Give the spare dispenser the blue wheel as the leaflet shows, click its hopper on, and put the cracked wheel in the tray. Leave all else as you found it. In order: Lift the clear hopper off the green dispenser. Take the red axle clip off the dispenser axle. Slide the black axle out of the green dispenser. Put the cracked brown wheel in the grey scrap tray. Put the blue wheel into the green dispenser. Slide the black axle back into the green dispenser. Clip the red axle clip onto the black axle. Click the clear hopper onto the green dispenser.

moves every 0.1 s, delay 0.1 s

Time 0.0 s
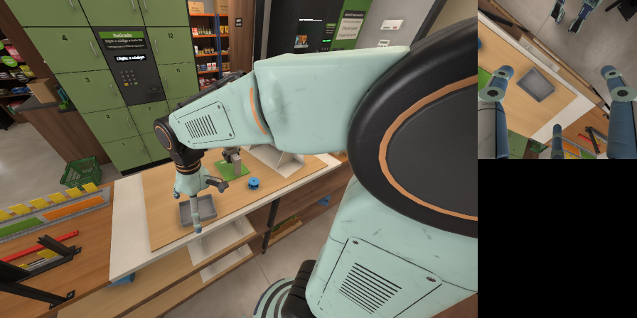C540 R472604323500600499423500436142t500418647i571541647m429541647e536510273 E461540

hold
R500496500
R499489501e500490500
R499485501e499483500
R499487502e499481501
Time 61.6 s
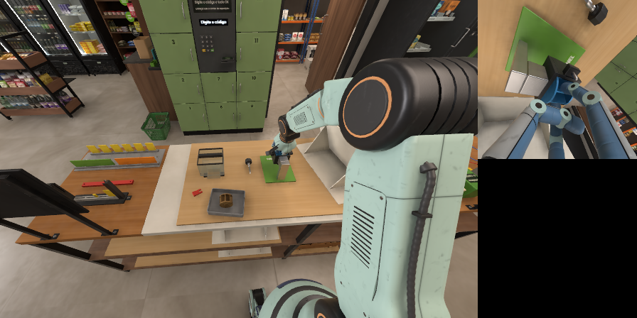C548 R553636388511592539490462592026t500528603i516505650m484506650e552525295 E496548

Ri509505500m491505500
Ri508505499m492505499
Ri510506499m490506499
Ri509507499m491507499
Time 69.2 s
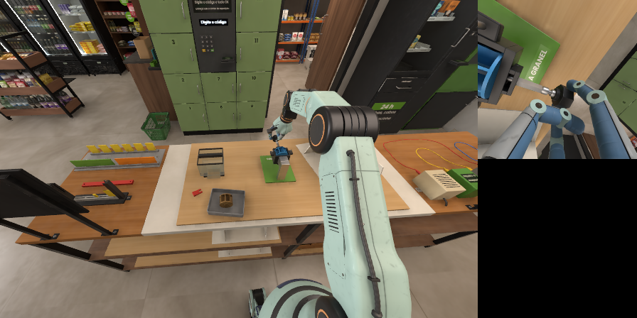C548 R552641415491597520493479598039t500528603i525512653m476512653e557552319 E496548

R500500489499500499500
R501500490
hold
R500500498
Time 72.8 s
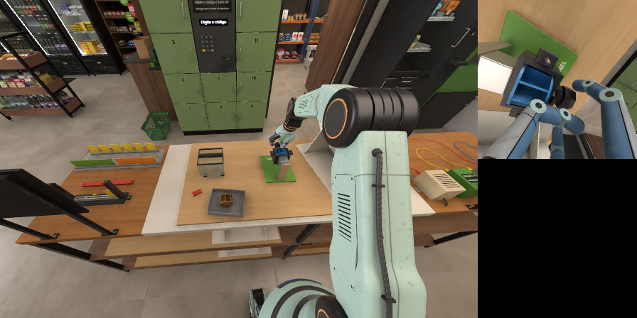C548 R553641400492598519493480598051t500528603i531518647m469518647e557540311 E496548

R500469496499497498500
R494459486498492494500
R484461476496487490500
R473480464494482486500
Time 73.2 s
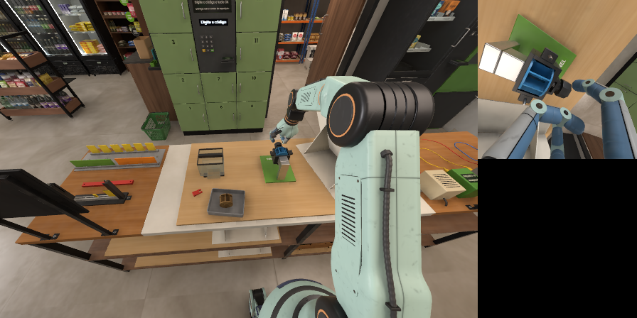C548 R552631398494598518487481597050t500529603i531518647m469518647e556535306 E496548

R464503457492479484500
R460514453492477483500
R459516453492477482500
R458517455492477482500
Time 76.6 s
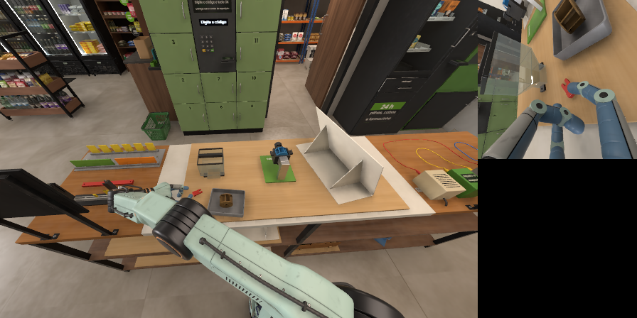C548 R444660347571552547457585471038t500528603i523514647m477513647e472593284 E496548

R508521505
R507515505
R505509503
hold
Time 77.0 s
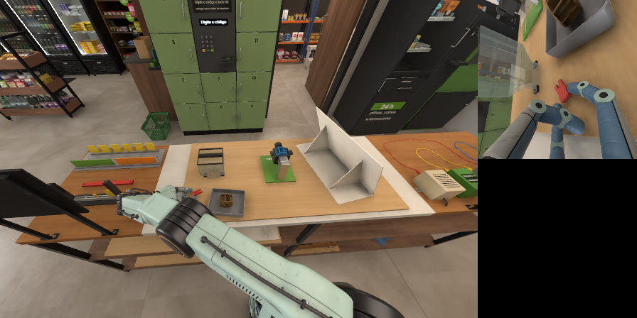C548 R447668349570552548457585471038t500528603i523514647m477513647e473595285 E496548

hold
hold
hold
Ri495497501m505497501
Ri496497501m504498501
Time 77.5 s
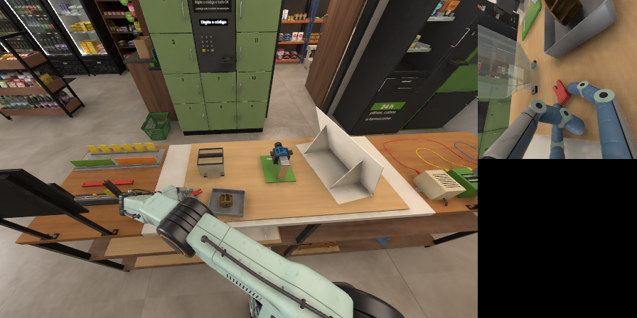C548 R448669349570552548457585470037t500529603i523513647m478512647e473595286 E496548

Ri496497501m505498501
Ri495497501m506497500
Ri494497500m506497499
Rm507496499
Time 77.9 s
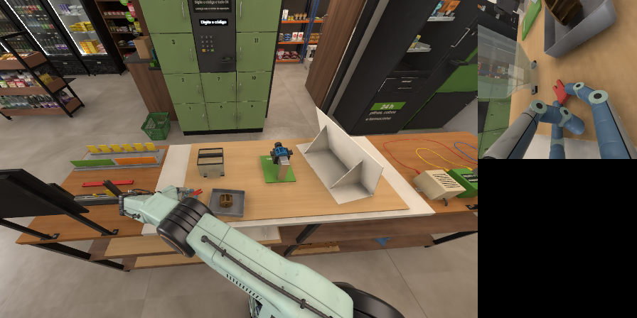C548 R448669349570552548457585470031t500528603i519510649m482510649e473595286 E496548

Ri491497498m508497498
hold
Ri491499498
hold
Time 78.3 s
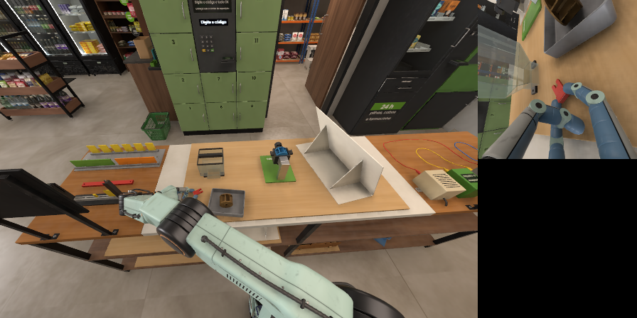C548 R448669349570552548457585470029t500528603i518509650m482508649e473595286 E496548

Rm508499498
hold
R500498500
R500485500500501501500
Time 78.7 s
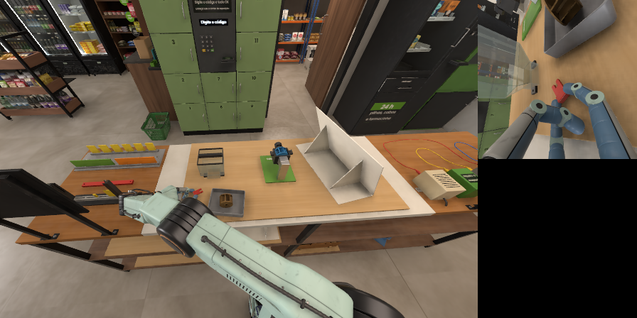C548 R448669349570552548457585470029t500528603i518509650m482508650e473595286 E496548

R502471500501503503500
R512459499504507507500
R525456498506512511500
R541463497507516516500
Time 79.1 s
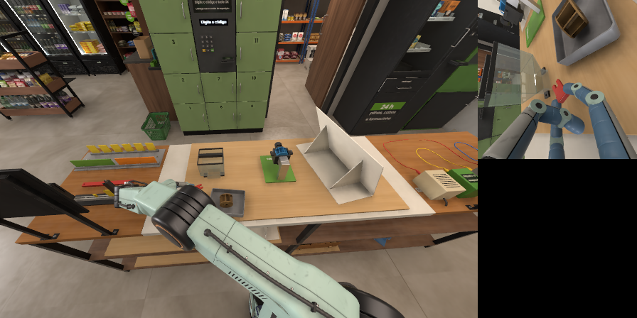C548 R453653349569557545446582480029t500528603i518509650m482508650e478575287 E496548

R554473497508519518500
R559479496508521519500
R559481495508521519500
R559481497508521520500
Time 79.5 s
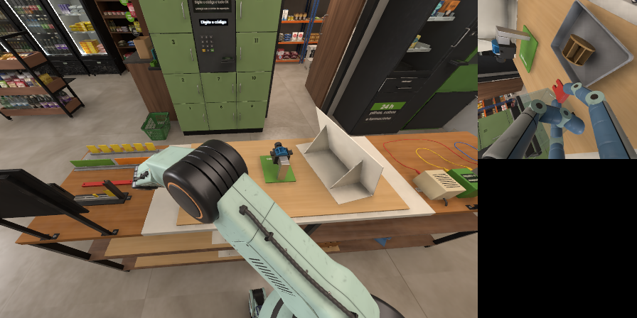C548 R476643347563570534424564508029t500529603i518509650m482508650e496546288 E496548

R559480501509522520500
R559479508509523520500
R557479515509523521500
R556479520509523521500
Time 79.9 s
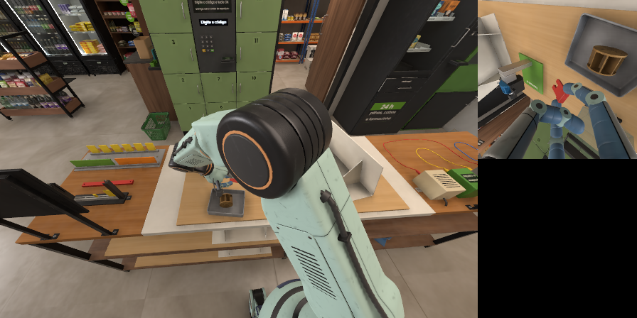C548 R501635350549583526416536542029t500528603i518509650m482508650e519527286 E496548

R555479522510522521500
R553479523510522521500
R551479526510522520500
R547480532509521519500
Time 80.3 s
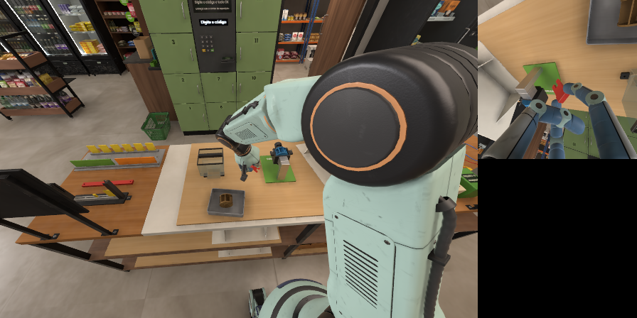C548 R523626361529592526430502571029t500529603i518509650m482508650e538518281 E496548

R544480538509521519500
R540481541509520519500
R539481544510520519500
R538483543510520518500
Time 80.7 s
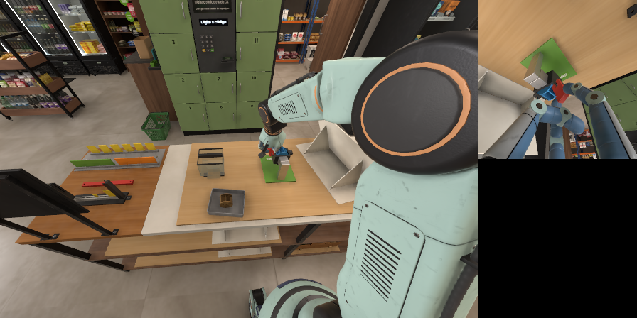C548 R541618378511594532458475587029t500528603i518509650m482508650e548517283 E496548

R537487542510519518500
R529503532508516515500
R520520522507513512500
R509530511505508507500
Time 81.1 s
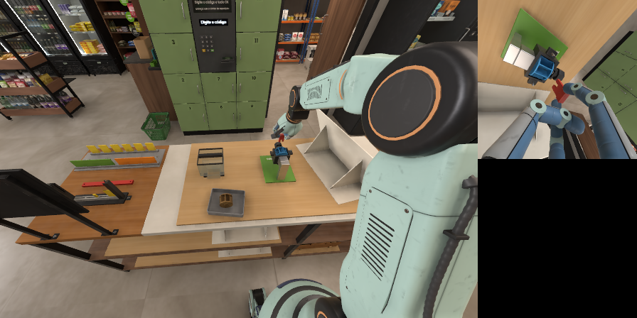C548 R553619393498591542489458590029t500528603i518509650m482508650e555521289 E496548

R501528502502504503500
R499518499501502502500
hold
hold
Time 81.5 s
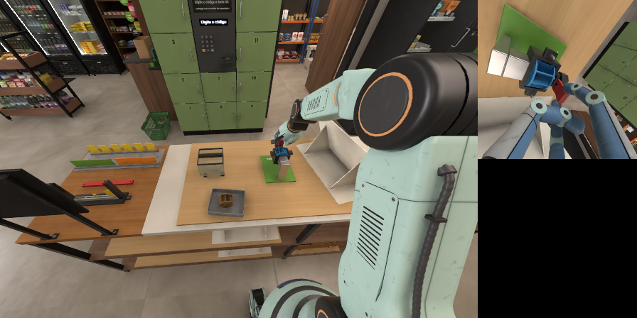C548 R554627394497590544494456590029t500528603i518509650m482508650e555523293 E496548

hold
hold
hold
R499500500
hold
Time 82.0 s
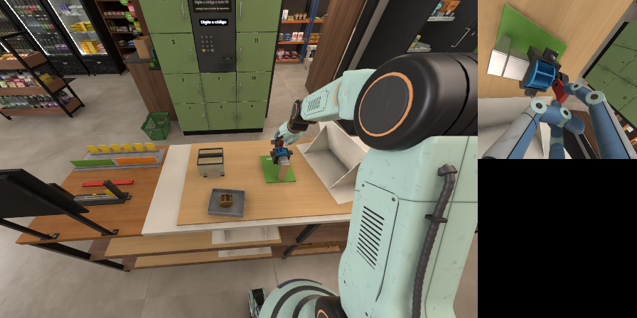C548 R554627394497590544494456590029t500528603i518509650m482508650e555523293 E496548

hold
hold
R500501501498498500500
R501503501497497500500
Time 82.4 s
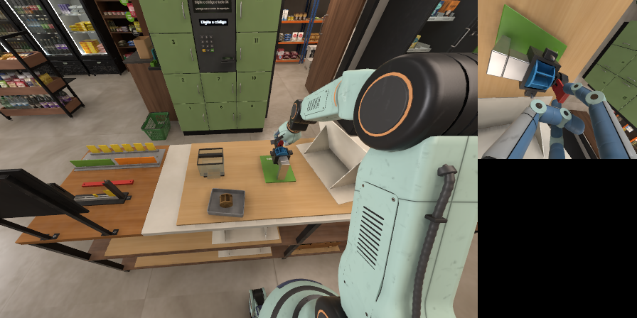C548 R554627394496590543493457590029t500529603i518509650m482508650e555523293 E496548

R501504501498497500500
R500504500499499500500
R500504501
R501504502
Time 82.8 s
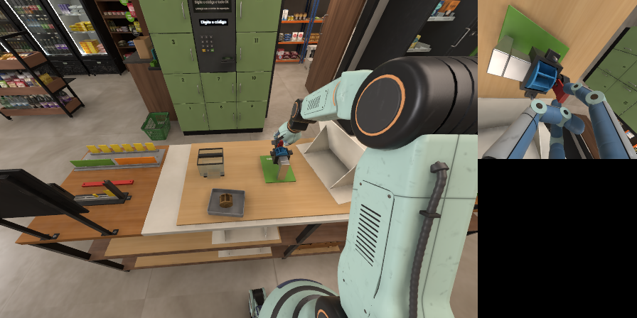C548 R554629394495591541491459591029t500528603i518509650m482508650e556525295 E496548

R502503502
R501502501
R500502500
R499503499
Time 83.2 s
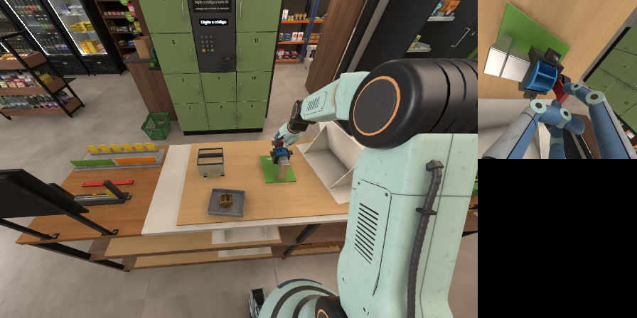C548 R554630395495591541491459591029t500528603i518509650m482508650e556525296 E496548

hold
hold
hold
R500504500
R500508500
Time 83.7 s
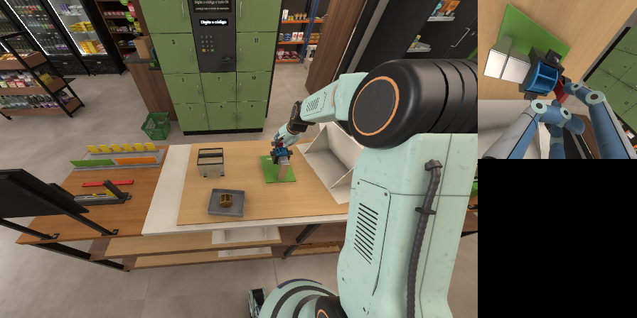C548 R554630394495591541491459591029t500529603i518509650m482508650e556525296 E496548

R500510500
R500509500
R500505500
hold
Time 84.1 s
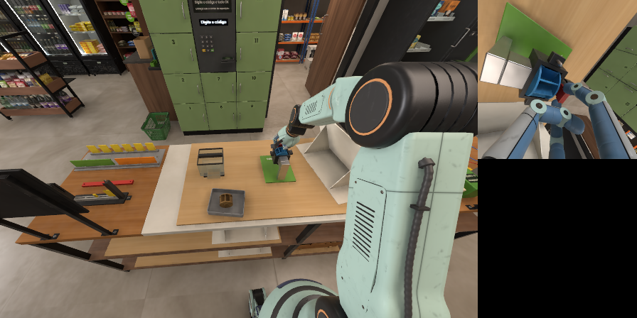C548 R554634394495591541491459591029t500528603i518509650m482508650e556527297 E496548

hold
Ri504503499m496503499
hold
Ri504503499m496502499
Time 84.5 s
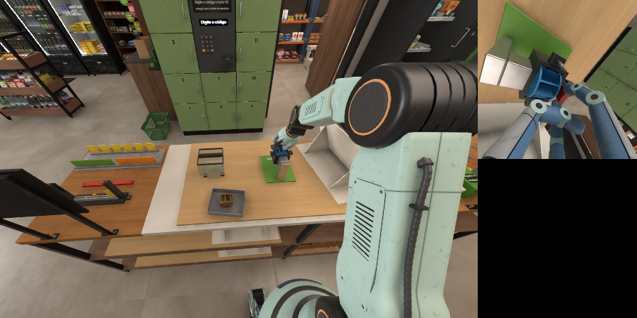C548 R554634394495591541491459591030t500529603i519510650m482508649e556527297 E496548

Ri506503500m494503500
Ri505503499m496503499
Ri504503499m496504499
Ri504503499m496504499
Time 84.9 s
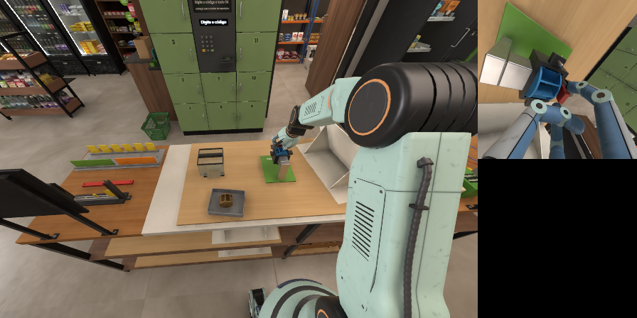C548 R554634394495591541491459591040t500528603i525514648m476512648e556527297 E496548

Ri504503499m496504499
hold
hold
Rm499501500
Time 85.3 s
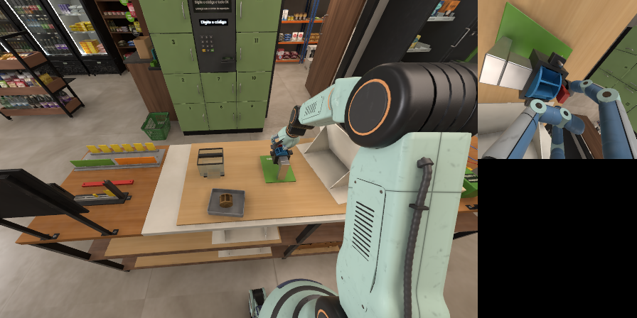C548 R554634394495591541491459591047t500529603i529517647m472516647e556527297 E496548

hold
R500498499t500489518i493496500m506496500
R501486497t500455540i499500500m500499500
R500471493499500500500t500446538
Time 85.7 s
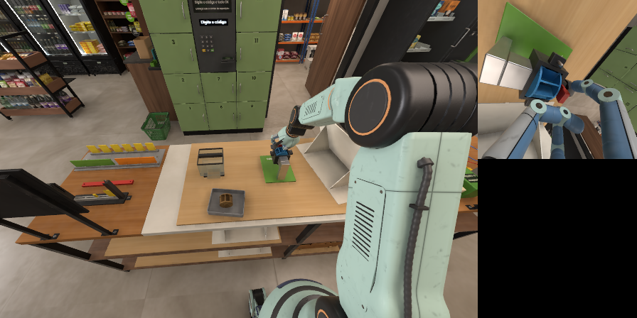C548 R554633394495591541491459591040t500522614i527515647m474515647e556525296 E496548

R494458488498500500500t500457522
R484455485496500500500t500477506
R467468482494500499500
R451488481493501499500m500501500
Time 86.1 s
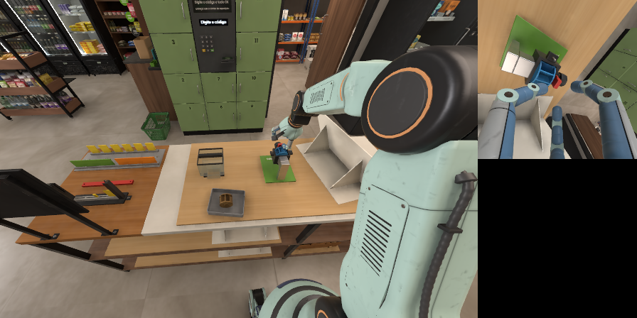C548 R549616389495593537491462592047t500471646i528517647m471516647e553519286 E496548

R442501483492501499500t500497501
R441505485491500500500t500498501
R440507488491500500500
R440508491491500500500
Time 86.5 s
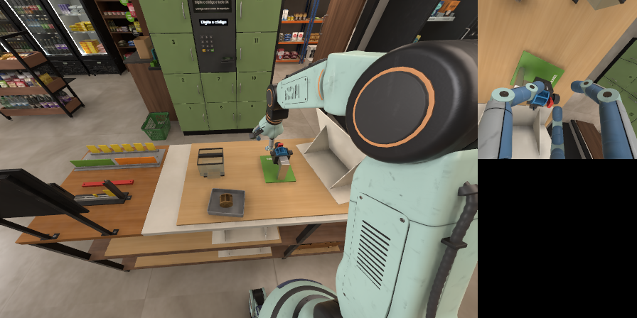C548 R525616381497597526491474596050t500467647i528517647m472517647e544521288 E496548

R439508494492500499500
R439507497492501500500
R440507500492501500500
R440508503492500500500
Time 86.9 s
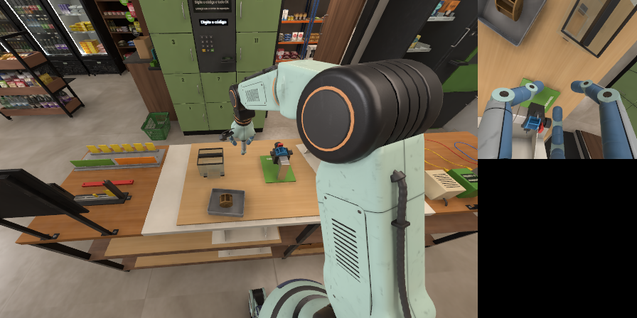C548 R499619378499599514492486599050t500467647i528517647m472517647e532529296 E496548

R440508506492500500500
R443508507492500500500
R457510506494500500500
R471511504
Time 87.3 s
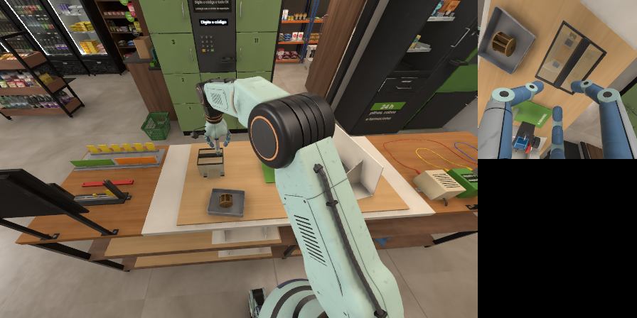C548 R474623380500600502492498600050t500467647i528517647m472517647e518546306 E496548

R486507502499500501500
hold
hold
R500499500500500500500
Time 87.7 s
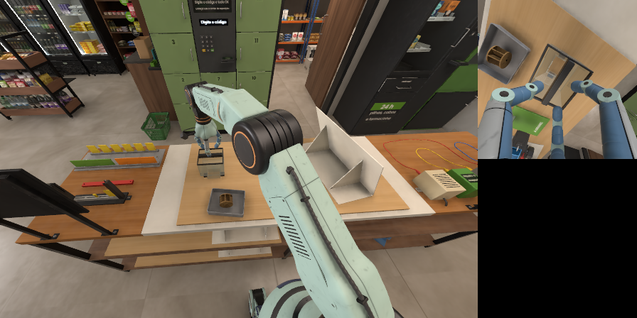C548 R469625380500600500492500600050t500467647i528517647m472517647e516550308 E496548

R500500500
R500502500
R500511500
R499520500
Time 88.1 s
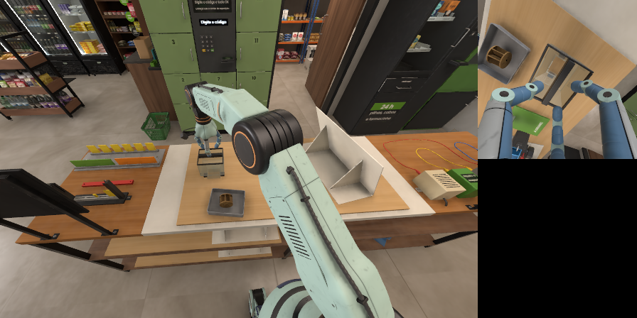C548 R469626380500600500492500600050t500467647i528517647m472517647e515550308 E496548

R498524501
R499522500
R500513500
hold
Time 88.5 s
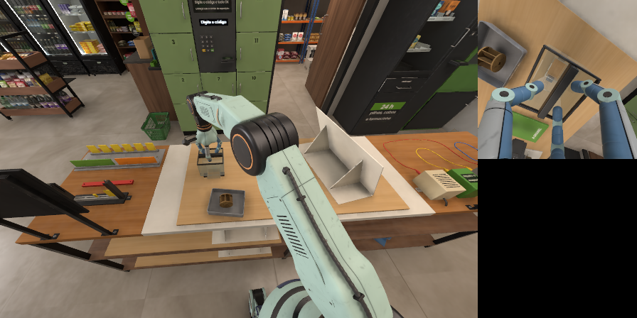C548 R468636380500600500492500600050t500467647i528517647m472517647e515552309 E496548

hold
Rt500509500i491495500m509495500
Rt500517501i488492500m512493500
Rt500519499i486491498m514492498
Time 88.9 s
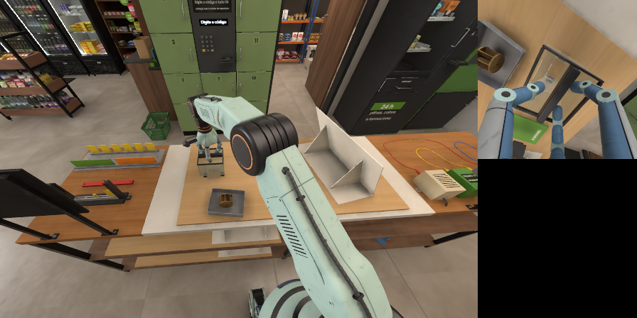C548 R468636380500600500492500600035t500475647i522513647m478513647e515552309 E496548

Rt500521496i485491496m515491496
Rt500521493i484491494m515491495
Rt500524490i484489493m515489494
Rt500526487i486488492m514487493
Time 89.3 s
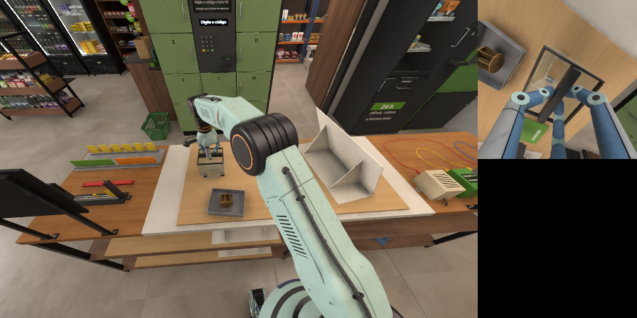C548 R468636380500600500492500600015t500487648i513512647m487512647e515552309 E496548

Ri488487492m512486492
Ri489486492m511485492
hold
Ri490485493m510485493
hold
R500499500
R500486500
R500470500501500500500
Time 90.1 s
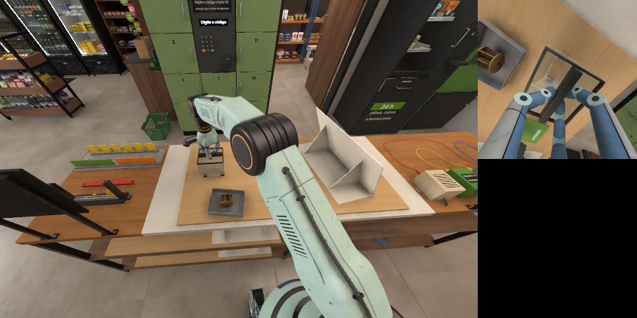C548 R468635380500600500492500600015t500489648i513513647m487513648e515552309 E496548

R501453500
R504444500501501500500
R515443500502501500500
R528450501502500500500
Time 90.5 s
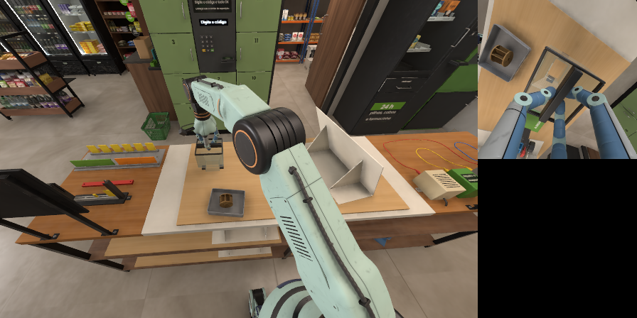C548 R470614380500600502493498600015t500489648i513513647m487513648e518545305 E496548

R543461501502500500500
R553473502502500500500
R558482502502500500500
R560486502502500500500
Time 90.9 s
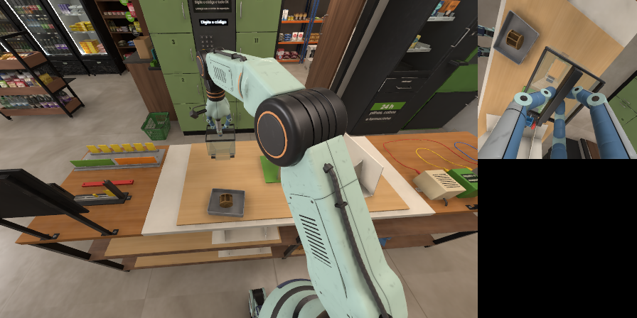C548 R486601381500600505493495600015t500489648i513513647m487513648e527535301 E496548

R561488502502501500500
R561488502503501499500
R560488502503500499500
R559488502502500500500
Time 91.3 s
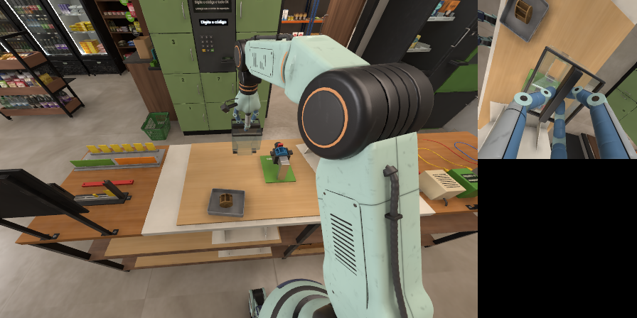C548 R515594383499600510493490599015t500489648i513513647m487513648e542524293 E496548

R561488502502500500500
R560489503502500499500
R560490502502501499500
R554493502502501499500
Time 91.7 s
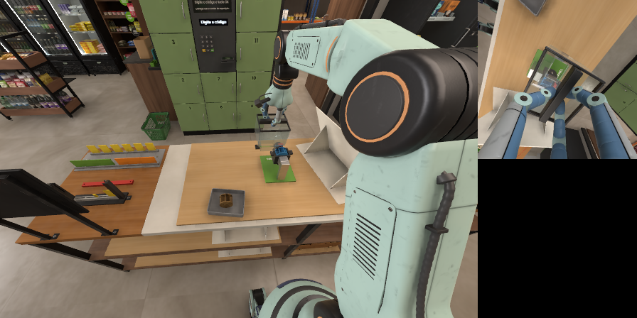C548 R541590384499599512493487599015t500489648i513513647m487513648e552521289 E496548

R537506501502500499500
R517519501
R504515501
R500505500
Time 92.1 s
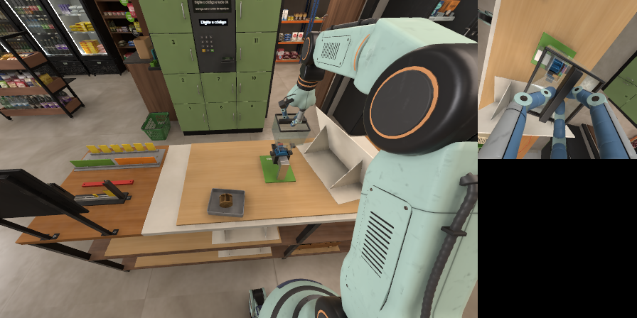C548 R555594385499599514494485599015t500489648i513513647m487513648e555521289 E496548

hold
hold
R499503501
R498506502499499499500
